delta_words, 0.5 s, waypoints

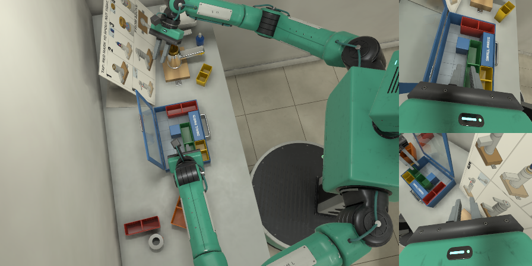R -144 1145 695, -32 71 -62, -89 0 47, 21. L -54 1222 371, -11 75 66, 98 -4 21, 21. Base. Camera 1296, 0 94 33, 100 0 0

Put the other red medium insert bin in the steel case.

R near 1 L left 77 up 17 near 187 tipaway 2 ccw 1 tipleft 2 B500500500
